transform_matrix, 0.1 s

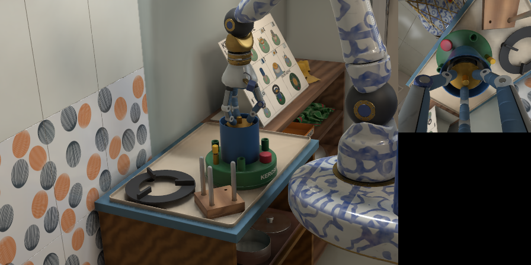R 416 -66 972, 2 1 -100, 97 24 2, 33, tips 0 -25 146, 21 12 147, -22 12 147. Base. Camera -292 1380 1610, 46 -80 -39, -88 -48 -6
matrix: -0.236 0.972 0.019 0.416 0.972 0.236 0.009 -0.066 0.004 0.020 -1.000 0.972; gripper: 0.033; thumb: 0.000 -0.025 0.146; index: 0.021 0.012 0.147; middle: -0.022 0.012 0.147
base: 0.000 0.000 0.000

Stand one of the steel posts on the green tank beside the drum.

matrix: -0.244 0.970 0.019 0.416 0.970 0.244 0.009 -0.063 0.004 0.021 -1.000 0.983; gripper: 0.034; index: 0.022 0.013 0.147
